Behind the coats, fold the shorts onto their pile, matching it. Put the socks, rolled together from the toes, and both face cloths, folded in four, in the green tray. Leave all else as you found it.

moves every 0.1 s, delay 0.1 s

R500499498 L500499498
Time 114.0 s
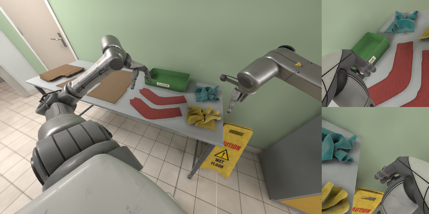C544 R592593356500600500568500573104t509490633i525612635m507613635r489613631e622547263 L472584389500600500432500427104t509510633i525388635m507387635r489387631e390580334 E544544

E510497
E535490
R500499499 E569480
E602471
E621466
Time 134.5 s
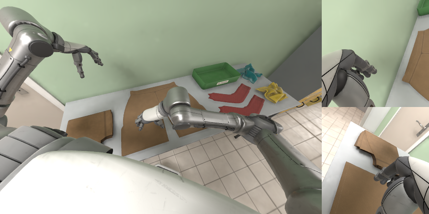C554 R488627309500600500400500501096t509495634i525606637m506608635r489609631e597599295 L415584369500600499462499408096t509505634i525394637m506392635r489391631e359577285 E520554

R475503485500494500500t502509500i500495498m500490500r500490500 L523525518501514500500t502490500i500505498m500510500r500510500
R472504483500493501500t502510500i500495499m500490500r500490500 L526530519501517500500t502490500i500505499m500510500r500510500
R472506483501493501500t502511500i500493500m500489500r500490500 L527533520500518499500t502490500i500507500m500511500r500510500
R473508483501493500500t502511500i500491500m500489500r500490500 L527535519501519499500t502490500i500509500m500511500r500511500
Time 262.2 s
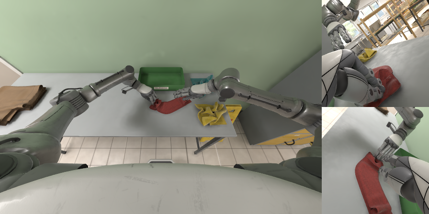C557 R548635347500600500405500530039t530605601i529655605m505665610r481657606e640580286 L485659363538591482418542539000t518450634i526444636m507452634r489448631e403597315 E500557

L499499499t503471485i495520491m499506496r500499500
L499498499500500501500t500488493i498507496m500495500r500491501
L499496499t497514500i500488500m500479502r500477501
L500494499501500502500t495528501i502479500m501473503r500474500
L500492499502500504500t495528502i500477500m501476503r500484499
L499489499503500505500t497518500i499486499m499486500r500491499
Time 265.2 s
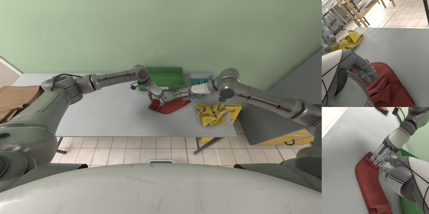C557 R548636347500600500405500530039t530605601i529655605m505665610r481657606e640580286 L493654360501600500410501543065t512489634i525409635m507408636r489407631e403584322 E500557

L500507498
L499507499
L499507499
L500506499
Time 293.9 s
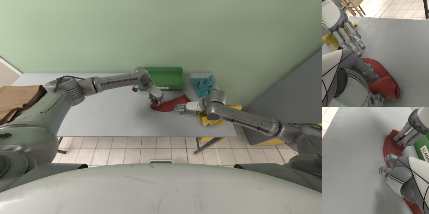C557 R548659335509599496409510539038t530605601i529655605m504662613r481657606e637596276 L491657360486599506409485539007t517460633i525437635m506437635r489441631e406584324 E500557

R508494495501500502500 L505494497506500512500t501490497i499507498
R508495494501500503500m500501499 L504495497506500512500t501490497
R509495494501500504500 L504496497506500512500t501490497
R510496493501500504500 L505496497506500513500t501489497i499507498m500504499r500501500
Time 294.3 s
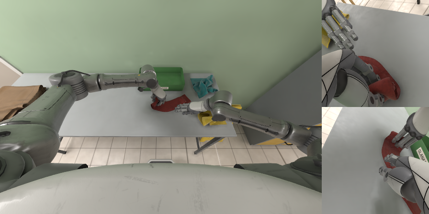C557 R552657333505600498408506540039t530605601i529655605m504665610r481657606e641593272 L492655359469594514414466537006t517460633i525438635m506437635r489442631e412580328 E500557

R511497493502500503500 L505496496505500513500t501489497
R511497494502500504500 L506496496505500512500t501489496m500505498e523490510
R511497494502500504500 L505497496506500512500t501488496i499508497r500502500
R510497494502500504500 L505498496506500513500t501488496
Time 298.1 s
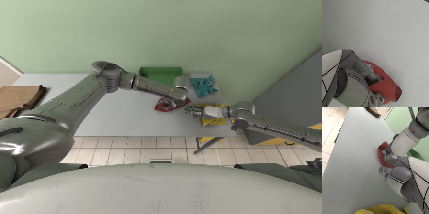C557 R564656327485599506409484539039t530605601i529655605m504665610r481657606e651578257 L502655355426560530445420523006t517461634i525439635m507438635r489444632e446577335 E500557

L510499498500493499500t501488496
L510499498500493499500t501488496
L509499498501494499500t501488496
L507499498501495500500t501488496
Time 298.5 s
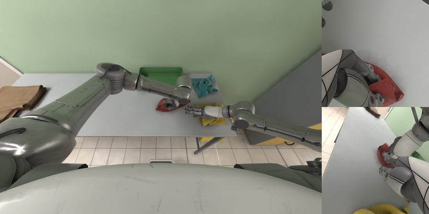C557 R564656327485599506409484539039t530605601i529655605m504665610r481657606e651578257 L506655355423560523442420518006t517461634i525439635m507438635r489444632e450578334 E500557

L504500498t501488496
L501500499500499500500t501488496
L499499499t501488496
Lt501488496
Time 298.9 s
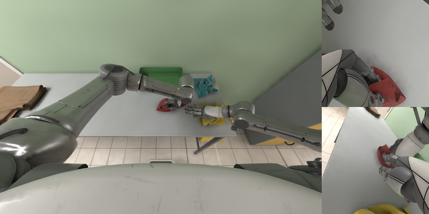C557 R564656327485599506409484539039t530605601i529655605m504665610r481657606e651578257 L508655354423560520442420515006t517461634i525439635m507438635r489444632e452578334 E500557

L499499499t501488496
Lt501488496
Lt501488496
Lt501488496
L499498499499499496500t501491497i499504499m500502499r500497500
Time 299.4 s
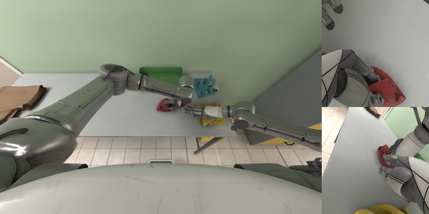C557 R564656327485599506409484539039t530605601i529655605m504665610r481657606e651578257 L508655354423560520442420515006t517461634i525439635m507438635r489444632e452578334 E500557

L499497497498498490500t499502499i499494500m500493500r500488501
L499497497497497486500t497515500i500484500m500484500r500482501
L499497499496497485500t497519500i500482500m500483500r500481500
L500498500496497485500t497516500i500486500m500488500r500489499
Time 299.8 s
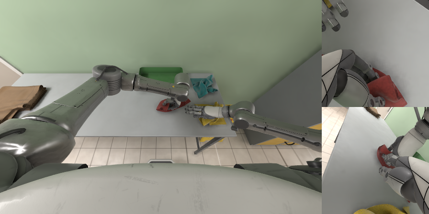C557 R564656327485599506409484539039t530605601i529655605m504665610r481657606e651578257 L509655354431571516431430516026t515469634i525428635m507427635r489429633e445579334 E500557

L501499500497497485500t499507500i500494500r500492499
L501500499497497485500
L501500500497497485500
L500500500497498485500
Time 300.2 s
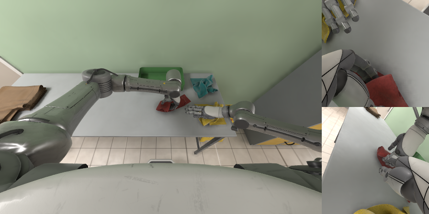C557 R564656327485599506409484539039t530605601i529655605m504665610r481657606e651578257 L510655354448585510417447515046t514480634i525418635m507418635r488418631e434582332 E500557

L500501500497498485500
L501500500497497484500
L500500501498497484500
L500501500498497485500e479511490
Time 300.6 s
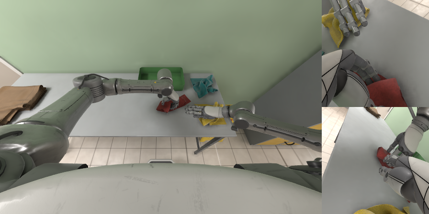C557 R564656327485599506409484539039t530605601i529655605m504665610r481657606e651578257 L512656354470595504406470514046t514480634i525418635m507418635r488418631e422588328 E500557

L500502500498497485500
L499502500498497484500
L498503500498498484500
L497503500499498488500
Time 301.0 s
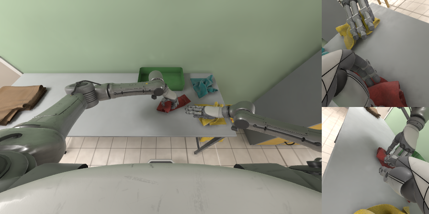C557 R564656327485599506409484539039t530605601i529655605m504665610r481657606e651578257 L513657354492600501401491510046t514480634i525418635m507418635r488418631e414594322 E500557

hold
L499500500500499498500
hold
hold
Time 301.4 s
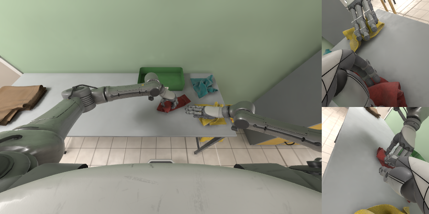C557 R565656327485599506409484539039t530605601i529655605m504665610r481657606e651578257 L513658355497600500400497509046t514480634i525418635m507418635r488418631e412595321 E500557

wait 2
R499498500500500499500 L498495498500501501500t499503500i500496500m500496500r500496500
R499498502 L497490498500502503500t499508500i500493500m500493500r500493500
R498497506499499498500 L497487499500502503500t498512500i500490500m500491500r500490500
R498496509499498497500 L497487499500501503500t498511500i500490500m500490500r500490500
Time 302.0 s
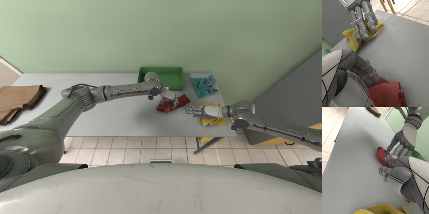C557 R565656328486599506409485539039t530605601i529655605m504665610r481657606e651578259 L512656354494600500401494511056t513486634i525413635m507413635r488413631e412593322 E500557

R498495512499497496500 L496489500t498510500i500490500m500489500r500489500
R498495514499497495500 L496492500500501502500t499509500i500490500m499489500r500489500
R497495516498496494500 L496495500t499509500i500490500m499490500r500490500
R497496518497496493500 L497497500501501502500m500494500
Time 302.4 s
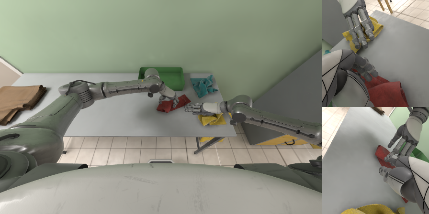C557 R564654334492600504407491535039t530605601i529655605m504665610r481657606e649578266 L511652355491600501401491512084t510499634i525399635m506399635r488398632e412590323 E500557

R496496519497496493500 L496498500
R496497520498495493500 L496498500500501501500
R495498519498495492500 L496498500
R495500519498495492500 L496498500500501500500
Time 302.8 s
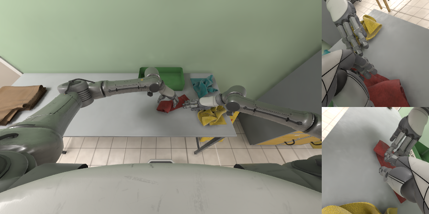C557 R564654341500600500405500530039t530605601i529655605m504665610r481657606e646579274 L510651355490599501401490513092t510503634i525395635m507395635r488394632e411590324 E500557

R494503519498495492500 L496499500500501499500
R493506519498495492500 L495500500
R494507516499496493500 L495501500500501498500
R495508511499497495500 L495501500500501497500
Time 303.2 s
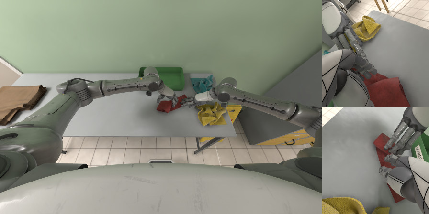C557 R562656350513599497403514522039t530605601i529655605m504665610r481657606e638582288 L508651355490600501401490514093t510504634i525395635m507395635r488394632e410589323 E500557

R497508506500499496500 L496503499499501496500
R498507502500499497500 L496505499499501496500
R499505500 L496508500499501495500
R498505499 L497510500499501494500
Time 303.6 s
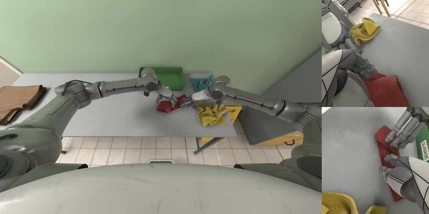C557 R561659352518598496404519520039t530605601i529655605m504665610r481657606e636584290 L507653355495600500401495516093t510503634i525395635m507395635r488394632e408591322 E500557

R498505499 L498511500500501495500
R499504499 L498510500500501496500
R500502499 L499508499499501497500
R499501499 L499506499499501497500
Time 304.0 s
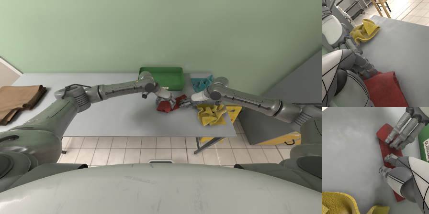C557 R561661352518598496404519519040t530605601i529655605m504666610r481657606e635585291 L507657356502600500401502517093t510503634i525395635m507395635r488394632e407594319 E500557

R499501499500501499500m501500501 L499504500500501497500
R499501499 L499503500500501497500
hold
Rm500499501
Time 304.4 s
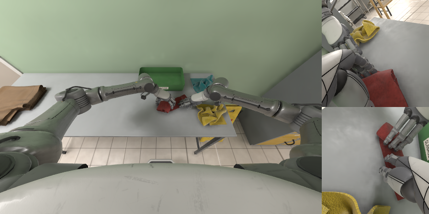C557 R561662352518598496404519520041t530605601i529655605m505668608r481657606e635586291 L507660356507600499402507519093t510503634i525395635m507395635r488394632e407596318 E500557

hold
Rm500498501
Rm500496504 Li500502500m500502500r500501500
R499501499 L498499499t501496500i500506500m500505500r500504500
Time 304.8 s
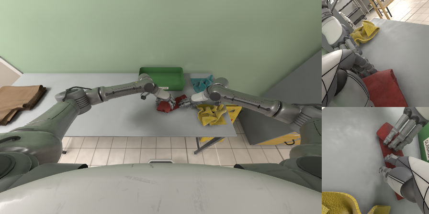C557 R561662352518598496404519520041t530605601i529655605m505668607r481657606e635586290 L507660356507600499402507519092t510503634i525395635m507395635r488394632e407596318 E500557

R500502499m500496505 L496499500t501493500i500509500m500508500r500508500
R500502499m500496505 L496499500t502490500i500510500m500510500r500510500
Rm500495505 L496499500t502490500i500510500m500510500r500510500
Rm500495506 L496499500t502490500i500505500m500505500r500510500
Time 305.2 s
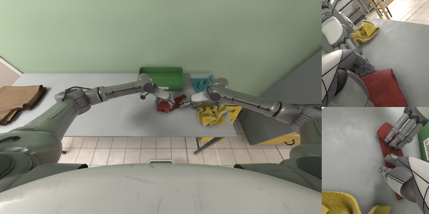C557 R561662353518598497404518520040t530605601i529655605m505667608r481657606e635586290 L506660356507600499402507519073t511494634i525406635m507405635r488404632e406596318 E500557

Rm499495506 L496499500t501497500i500505500m500505500r500505500
L496499499t501497500m500504500r500503500
Rm499494506 L496499499m500501500r500504500
L496499500t500492500i499504500m500502500r500506500
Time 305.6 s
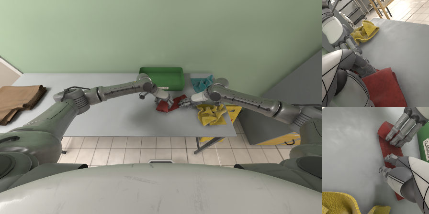C557 R561662353517598497404518520040t530605601i529655605m505667609r481657606e635586290 L505660356507600499402507519060t512488634i525412635m507411635r488411632e405596317 E500557

Rm499494506 L496499500t501487499i499507499m500504499
L496500500t501489499i500507499r500504500
Rm499494507 L496500499t500494499i500505500m500505500r500505500
L497499499t499499500m500504500r500506500
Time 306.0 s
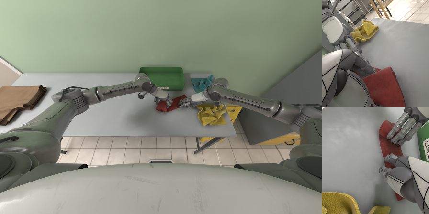C557 R561662353517598497404517520040t530605601i529655605m505666609r481657606e635586290 L503660357507600499402507519043t514476633i525419635m507415635r488417632e404596317 E500557

L497499500t499501500r500505500
Rm499494507 Li500502500m500502500r500504500
Lm500502500
L499499499t500501500i500501500r500502500
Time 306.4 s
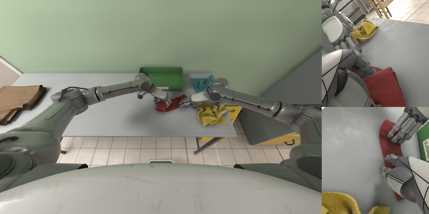C557 R561662353517598497404517520040t530605601i529655605m505666610r481657606e635586290 L502660357507600499402507519040t514477633i524421635m506419635r489424632e404595317 E500557

hold
Lt500499500i500501500m500501500
Rm499493507 L498499499t500494500i500503500m500502500
L497499500t500490499i500506499m500503500
L496499500t501489498i500507499m500504499r500502500
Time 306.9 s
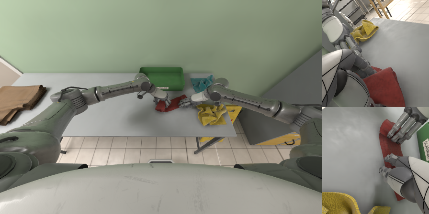C557 R561662353517599497404517520040t530605601i529655605m505666610r481657606e635586290 L502660357507600499402507519033t515472633i524425635m506422635r489425632e403595317 E500557

L496500500t500491498i500506499m500505499r500503500
L496500500t500494499i500505500r500504500
L497499500t499495499m500503500
L497499500t499496499i500504499m500503500r500503500
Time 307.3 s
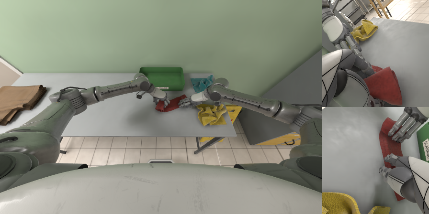C557 R561662353517599497404517520040t530605601i529655605m505666610r481657606e635586290 L501660357507600499402507519019t516464632i525430635m506427634r489429632e403595317 E500557

L496499500t499496499i499504499m500503500r500503500
L496499500t499496499m500503500r500503500
L497499499t499496499i500503499
Rm500494507 L498500499t499496499i500504499m500502500r500502500
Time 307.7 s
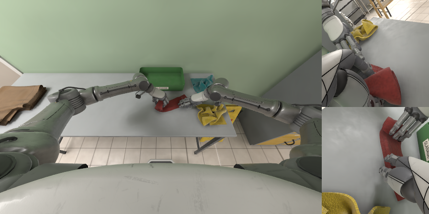C557 R561662353517599497404517520040t530605601i529655605m505666610r481657606e635586290 L499660358507600499402507519015t517462632i524432634m506430634r489432632e402595316 E500557

Lt499496500
Lt499496500m500502500r500502500
Lt499496499i500504500
Lt500495499i500505500m500502500r500503499
Rm499493507 Lt500495499m500502500
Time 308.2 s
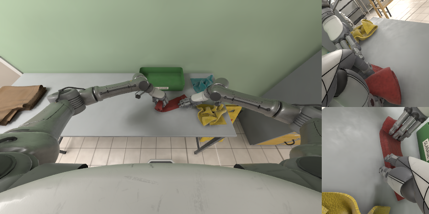C557 R561662353517599497404517520040t530605601i529655605m505666610r481657606e635586290 L499660358507600499402507519012t517461632i525434635m506432634r489434632e402595316 E500557

Lt500494499i499506499m500503500r500503500
Lt500494498i499506498
Lt500493498i499506498m500503499r500503500
Lt500493498i499506498m500503499
Lt500493498
Lt500493498
R501501499 L500499499t500493498
R502500499499500498500 L500498499501499502500t500493498
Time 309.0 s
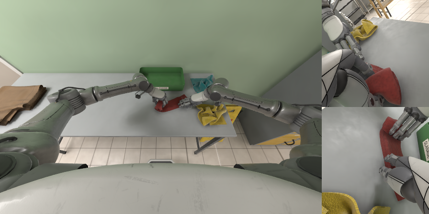C557 R561662353517599497404517520040t530605601i529655605m505666610r481657606e635586290 L499660358507600499402507519010t517461633i524435635m506434634r489438632e402595316 E500557

R502498499 L501497499501499505500t500492498
R503496498500500499500 L501496499502500508500t500492498
R504494498500500500500m500495506 L502495499502500510500t500492498i500507499
R505493498500500501500 L503494498502499513500t500492498m500503500r500502500
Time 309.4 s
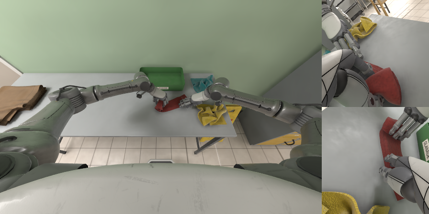C557 R562661352517599497403517520038t530605601i529655605m504662614r481657606e636585289 L500659357499600500402499518010t517461633i524435635m506434634r489438632e404592319 E500557

R505492498500500502500m500499501 L504494498503498514500t500492497i499507498
R506492498501500502500m500504496 L505494498503499514500t500491497i499507497m500504499r500503500e519485516
R506492498501500503500m500505494 L505495498503499514500t501490497i499507498
R507492497501500504500m500504495 L504495499503498515500t501490497
